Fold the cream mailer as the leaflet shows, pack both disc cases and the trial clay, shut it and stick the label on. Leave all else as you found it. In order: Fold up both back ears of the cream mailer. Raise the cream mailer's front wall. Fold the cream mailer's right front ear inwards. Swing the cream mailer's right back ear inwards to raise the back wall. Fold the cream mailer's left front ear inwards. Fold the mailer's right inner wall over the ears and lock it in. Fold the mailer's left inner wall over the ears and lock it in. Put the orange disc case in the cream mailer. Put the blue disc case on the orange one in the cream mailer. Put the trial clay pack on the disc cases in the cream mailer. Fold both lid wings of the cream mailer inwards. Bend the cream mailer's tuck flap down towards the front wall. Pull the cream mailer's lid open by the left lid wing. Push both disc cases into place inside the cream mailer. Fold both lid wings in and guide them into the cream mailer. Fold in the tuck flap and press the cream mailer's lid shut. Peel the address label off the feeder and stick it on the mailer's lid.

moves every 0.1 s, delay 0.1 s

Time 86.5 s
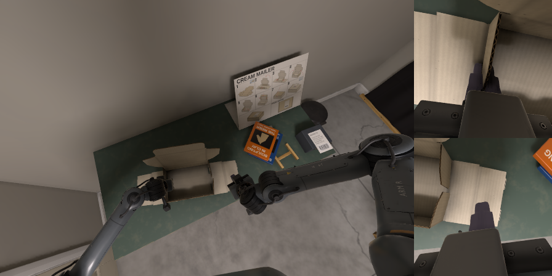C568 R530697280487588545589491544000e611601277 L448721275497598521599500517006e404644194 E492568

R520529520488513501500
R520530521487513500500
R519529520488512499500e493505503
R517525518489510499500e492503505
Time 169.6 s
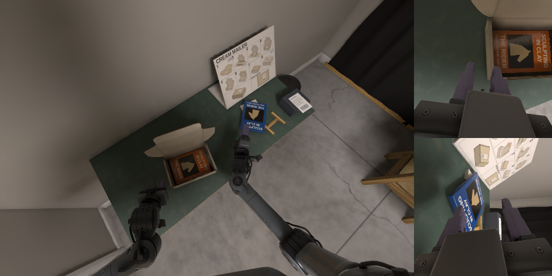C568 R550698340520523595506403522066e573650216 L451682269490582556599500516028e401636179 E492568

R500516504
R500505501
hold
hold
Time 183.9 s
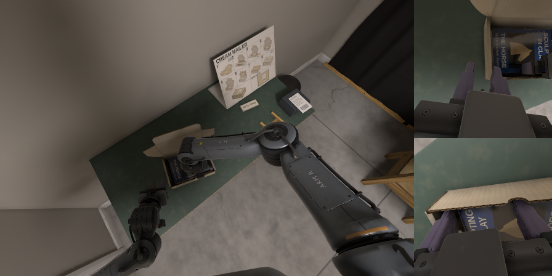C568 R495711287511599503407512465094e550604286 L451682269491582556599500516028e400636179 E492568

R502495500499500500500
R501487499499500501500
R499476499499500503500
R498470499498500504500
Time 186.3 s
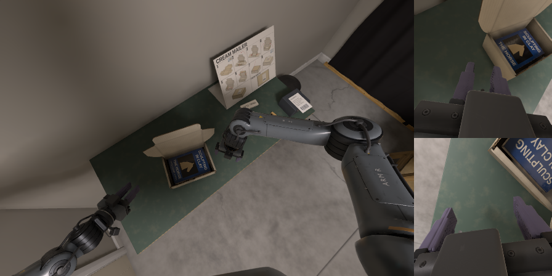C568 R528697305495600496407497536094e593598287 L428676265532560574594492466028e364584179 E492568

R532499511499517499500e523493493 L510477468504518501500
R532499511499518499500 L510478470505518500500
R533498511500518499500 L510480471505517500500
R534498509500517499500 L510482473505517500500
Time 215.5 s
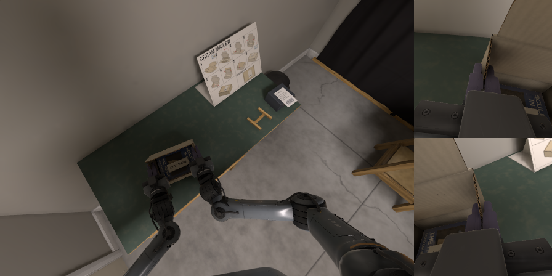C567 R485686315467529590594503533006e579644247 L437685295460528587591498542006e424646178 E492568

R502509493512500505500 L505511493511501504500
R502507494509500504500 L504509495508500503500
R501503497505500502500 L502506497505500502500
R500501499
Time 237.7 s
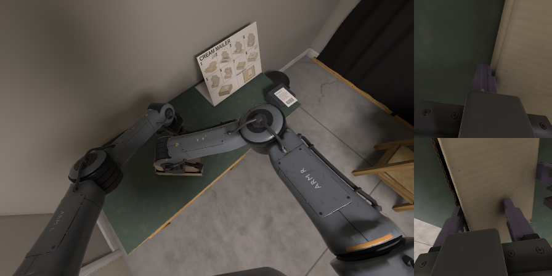C568 R473694303500597522500478597065e534587296 L466707336500600505497505400000e432609274 E492568

R500492502501500500500
R500488504502500500500
R500484506503500500500
R500483507503500500500e500486503
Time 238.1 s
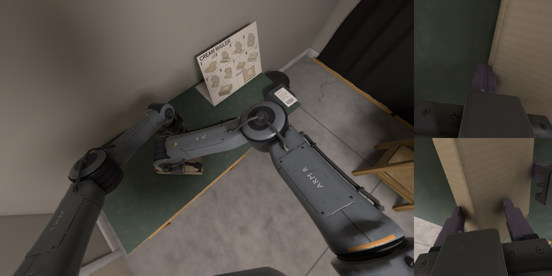C568 R473690303500597524500476597065e535585297 L466707336500600505497505400000e432609274 E492568

R500484508504500500500
R500484509504500500500
R500485509504500500500
R500485508504500500500
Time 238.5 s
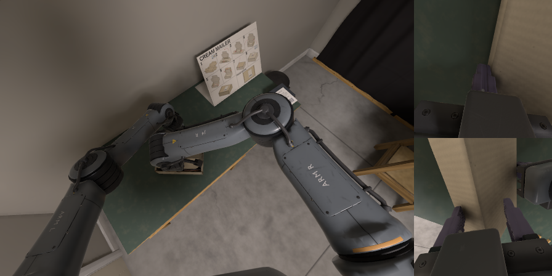C568 R473682307500596529500471596064e535578299 L466708336500600505497505400000e432609274 E492568

R500485504503500500500
R500484498502500501500
R500483492502500502500
R502480487501500504500
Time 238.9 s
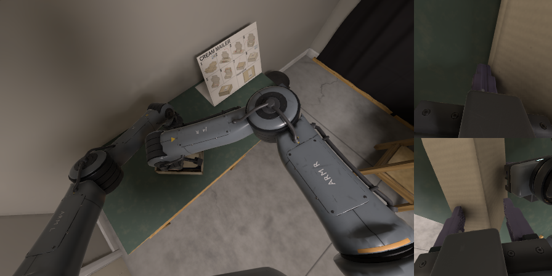C568 R473675306499595532500468595064e536576299 L466708336500600505497505400000e432609274 E492568

R504479484500500505500e511485505
R508480478500500506500e510476505
R513482472499500506500e512477505
R520491468498500504500e514490505
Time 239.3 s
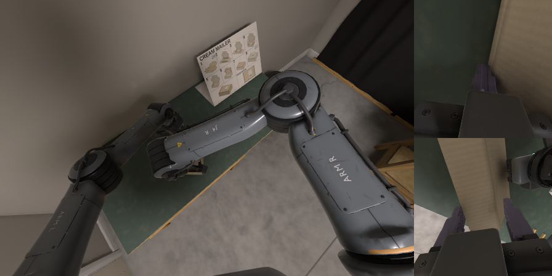C568 R476666298492594533503467594064e540568301 L466707336500600505497505400000e432609274 E492568

R524499466497500503500e515500506
R527506465496500503500e517506505
R529509466495500502500e517509504
R526508470496499502500e515508503
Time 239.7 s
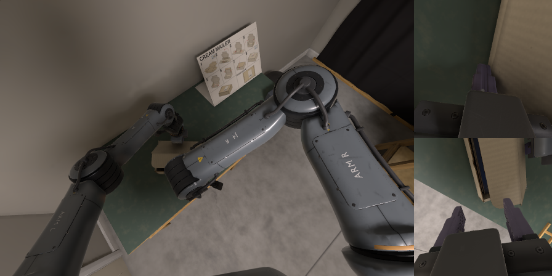C567 R485666280487595528507472596064e545567299 L465708333500600505495505400000e429609273 E492568

R520506477497499501500
R511504487
R503502496499500500500 L500500500
hold
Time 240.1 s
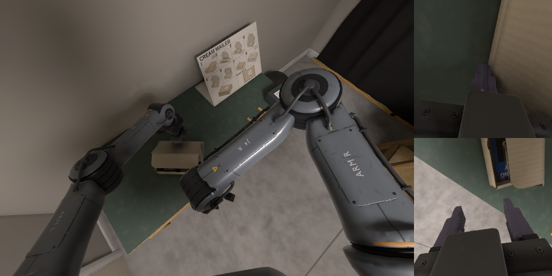C567 R492669272486596525507476597064e549569300 L465708333500600505495505400000e429609273 E492568

hold
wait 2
R499500501
R498499502
R497499503
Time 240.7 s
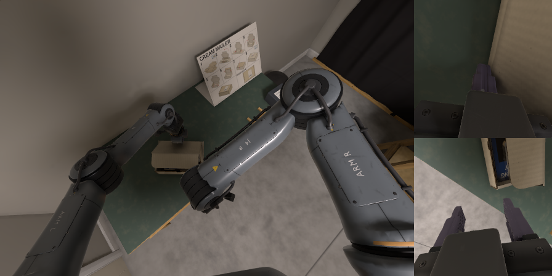C568 R494669275485596524504476597064e552570305 L466708336500600505497505400000e432609274 E492568

R498499503
hold
hold
hold
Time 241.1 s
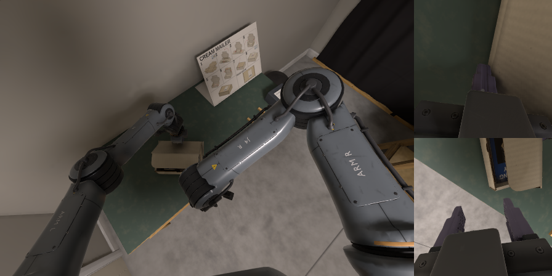C568 R494668276485596524504476597064e552569305 L466708336500600505497505400000e432609274 E492568

L499497504500499500500
L498494509
L494488512501497500500
L488483512501496500500
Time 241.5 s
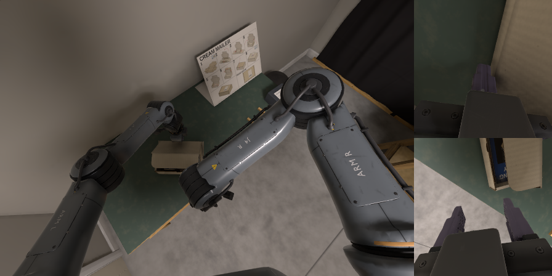C568 R494668276485596524504476597064e552569305 L466706338500600505499505400000e433608275 E492568

L480478510501494500500
L477473508502493499500
L475472506502493499500
L475473504502493500500
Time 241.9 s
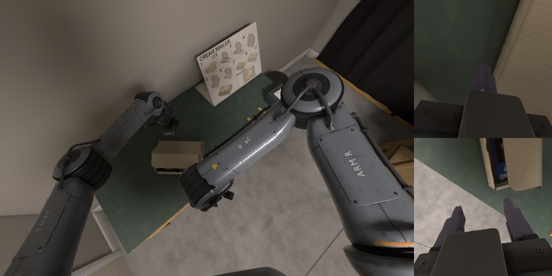C568 R493668276485596524504476597064e552569305 L457695342500600508508508401000e426604275 E492568

L479476504502494500500
L483482503501495499500
L492491501
L498497500
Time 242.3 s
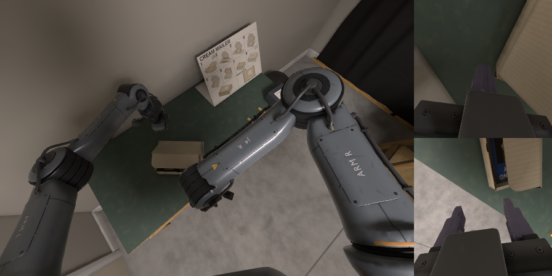C568 R494668276485596524504476597064e552569305 L448686344500599511517510402000e416601274 E492568

hold
hold
L500501500 B500501499
B499508493
B497521482
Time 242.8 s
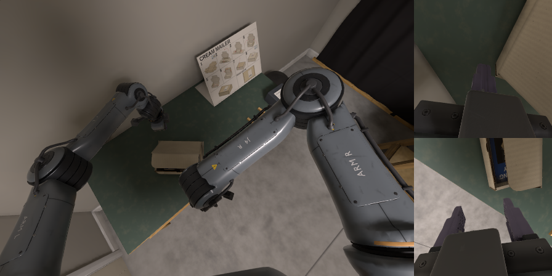C568 R494668276485596524505476597064e552569304 L449686344500599510516510402000e415601274 E492568

B495536470
B493548460
B493554454
B493556452
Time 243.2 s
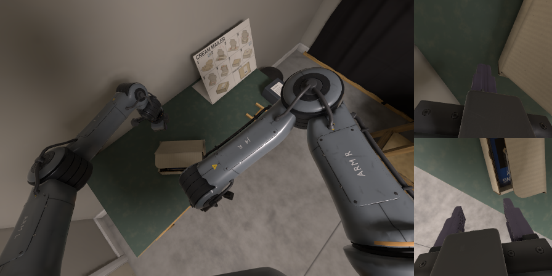C568 R486667271486596525510476597064e545568294 L445685341501599510511510401000e406600274 E492568

B494553455
B494546461
B495534470
B497519483
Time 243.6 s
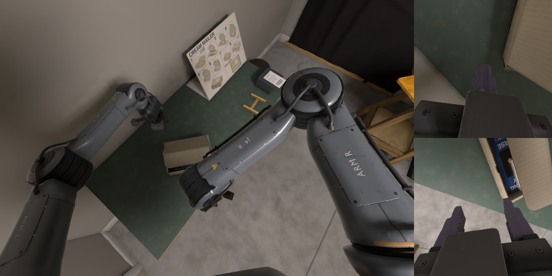C568 R488665267486596525508476597064e547566292 L445682336501599510513510401000e409597268 E492568

hold
hold
hold
hold
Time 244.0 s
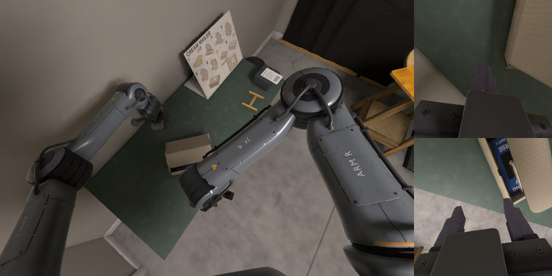C568 R493671269485596524505476597064e551572297 L448688336500599510516510402000e415603266 E492568

hold
L492501489501501497532
L484502476502502494500
L475503464502503492500
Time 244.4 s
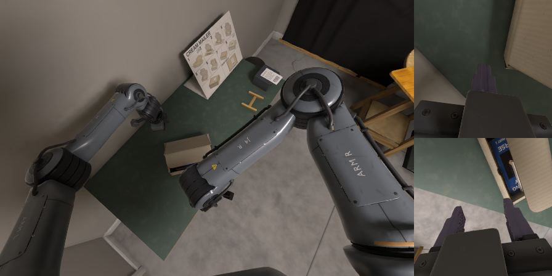C569 R489669268486596525506476597064e548570295 L444687334503599511514511402000e408603264 E492568

L474502460503503490500
L473503457504502489500
L473503456504501488500
L474503456504500487500
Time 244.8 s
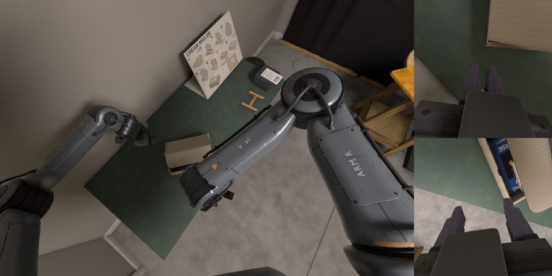C568 R493671269485596524505476597064e552572297 L436689317516597516514513402020e389608245 E492568

L475503457505498486500
L478503458506496485500
L480503460507495485500
L484503463507493485500
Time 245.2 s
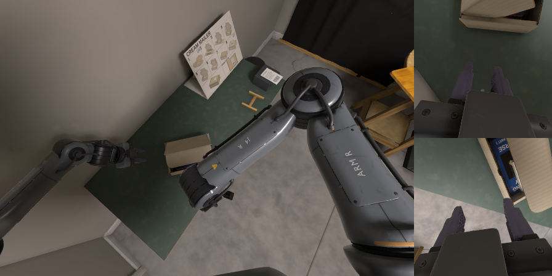C568 R493671269485596524505476597064e552572297 L426691298535591524520518404032e372605218 E492568

L489502466507491485500
L494502472507490486500
L497502476507489487500
L502502481507487488500
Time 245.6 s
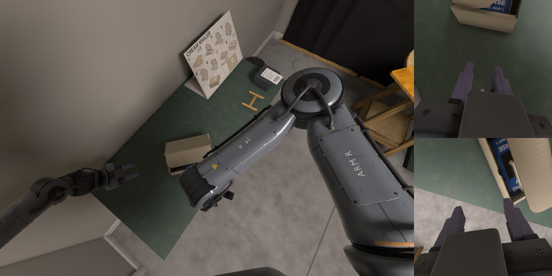C568 R493671269485596524505476597064e552572297 L421691283549578539536522409032e365596197 E492568

L506502485506486489500
L510502490506486490500
L513501494507485491500
L517502496507484493500
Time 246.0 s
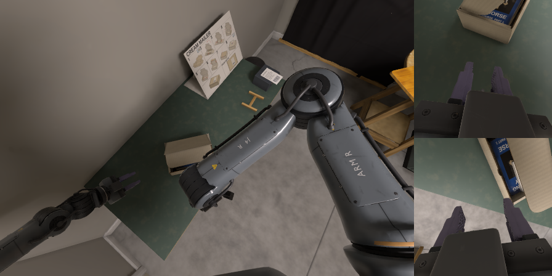C568 R493671269485596524505476597064e551572297 L424692276551563558559523423032e365594188 E492568

L520502498507484493500e507519494
L522502502507484494500
L523501505507483495500
L525501505507483496500
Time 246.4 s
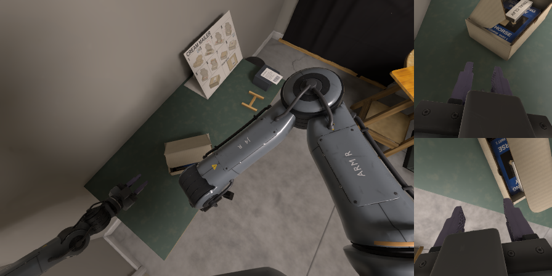C569 R489669268486596524506476597064e548570295 L428692275543553573575523438032e362599187 E492568

L525502506508484496500
L525501507509484496500
L524501507509484497500
L523501507509484497500
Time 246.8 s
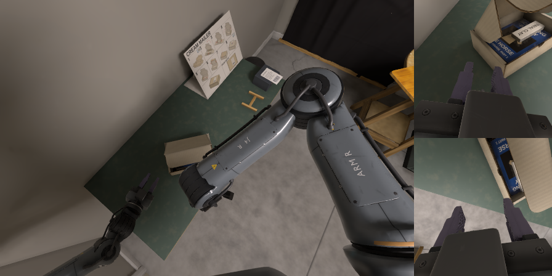C569 R489669268486596524506476597064e548570295 L440692278524539589591524465032e377622181 E492568

L521500507509485496500
L517499506510486495500
L512498505511486494500
L510499504511486494500
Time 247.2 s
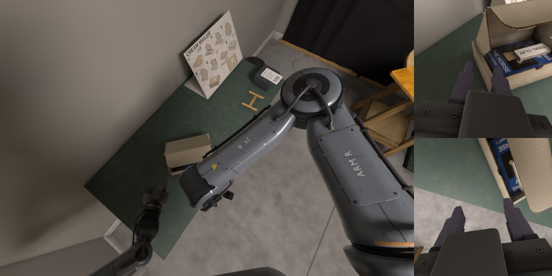C569 R489669268486596524506476597064e548570295 L448692281505525597597520490032e396637177 E492568

L509498503511487494500
L507498502510489495500
L505499502508492496500
L503500502504496497500
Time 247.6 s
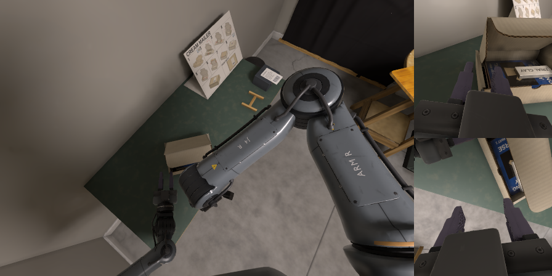C569 R489669268486596524506476597064e548570295 L452692282490511599599513508032e409644176 E492568

hold
hold
hold
L499500507e499501507
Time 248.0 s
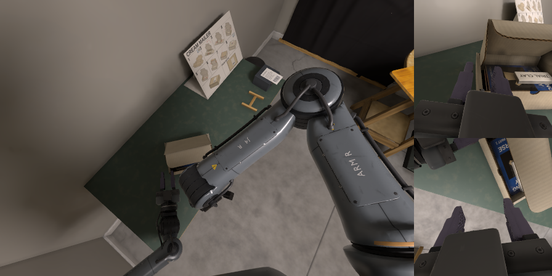C569 R489669268485596524506476597064e548570295 L453692282487508599599510512032e413645177 E492568

L498500515e500503512
L497501522e501503514
L497501524499500500500e502503515
L496501525e502503515
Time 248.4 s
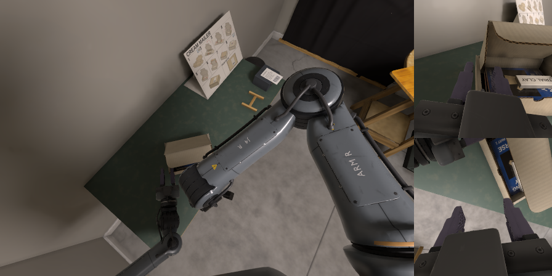C568 R493671269485596524505476597064e551572297 L456693289485508599599510514032e419648181 E492568

L496502525499500499500e502503515
L497501522
L498501517
L499501509
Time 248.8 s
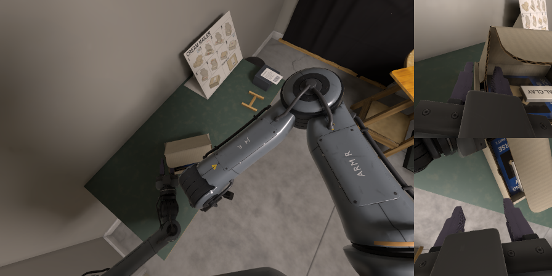C569 R489669268486596525506476597064e548570295 L450692299487509599599509513032e414647187 E492568

hold
hold
L500500500500500500468
hold
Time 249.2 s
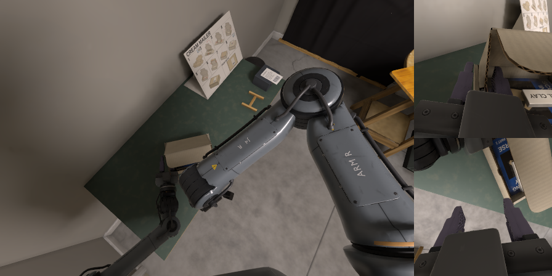C569 R489669268486596524506476597064e548570295 L450693301487509599599509512032e415648189 E492568

hold
hold
hold
hold
hold
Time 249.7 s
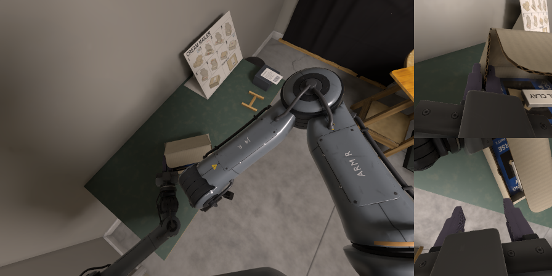C569 R489669268486596524506476597064e548570295 L450693301487509599599509512007e415648189 E492568

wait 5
L501500499
hold
hold
hold
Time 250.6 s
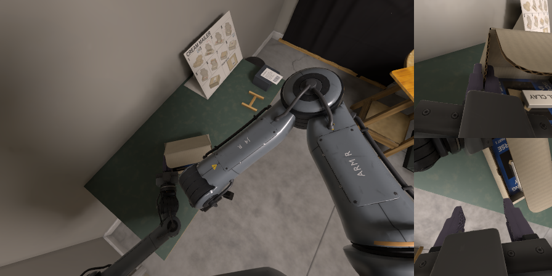C569 R489669268485596524506476597064e548570295 L450693301486509599599509513006e415648188 E492568

L500496502495499498500
L500492504490498496500
L499490507487498495500
L499488509484498494500
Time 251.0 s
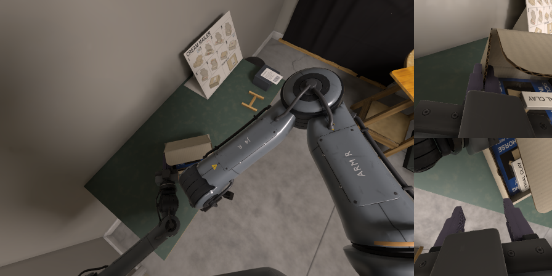C569 R489669268485596524506476597064e548570295 L450690303484523596599506515006e412647188 E492568

L499487511483499495500
L498487512483500496500
L497489512483500496500e490497515
L497489512483500496500
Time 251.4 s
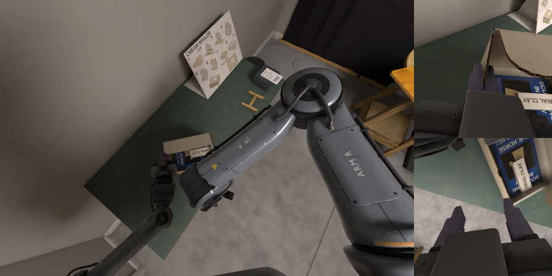C569 R489669268485596524506476597064e548570295 L449685307486549586599503514006e407645192 E492568

L496490512485504497500
L495493510488507498500
L493495507491512500500
L494497504494516501500
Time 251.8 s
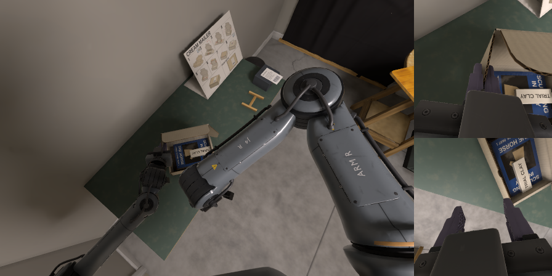C568 R493671269485596524505476597064e551572297 L451683313496565576600503504006e406644195 E492568

L493499503495517501500
L494499503496518501500
L494499504497519501500
L494500504497519500500
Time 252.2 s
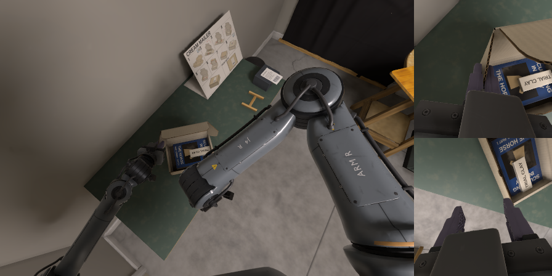C568 R493671269485596524505476597064e551572297 L448682314514570570597504476006e400640196 E492568

L495500503497518500500
L495500503497519500500
L495500503497519500500
L496499503498518500500
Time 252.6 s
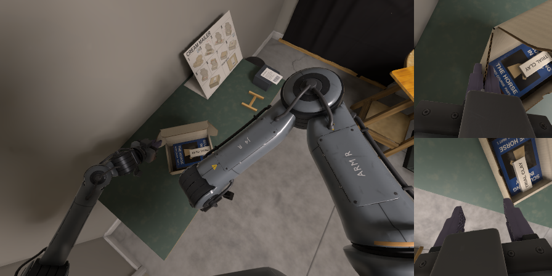C568 R493671269485596524505476597064e551572297 L445682316533573560586503449006e395636204 E492568

L497499503499516501500
L497500502500512501500
L498500501500507500500
hold
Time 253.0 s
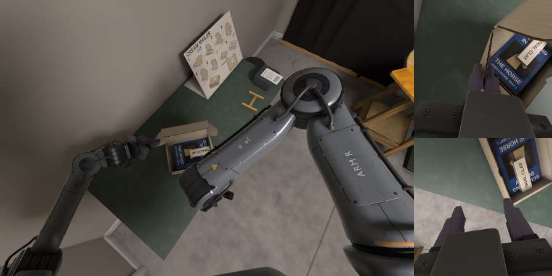C568 R493671269485596524505476597064e551572297 L444682316543574552575503434006e392633209 E492568

hold
hold
R500506507499505501460
R499512516499510503460
